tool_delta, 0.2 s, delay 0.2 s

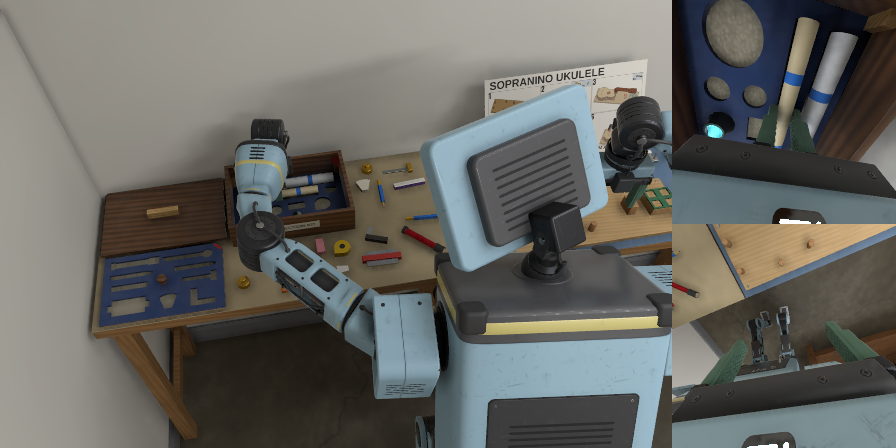R 501 911 762, 0 100 0, 100 0 3, 110. L -186 1152 1016, 1 100 0, -16 0 99, 18. Base. Camera 1183, -2 79 62, 100 3 0

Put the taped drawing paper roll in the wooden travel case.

R500500500 L500500506500500500496 B500500500
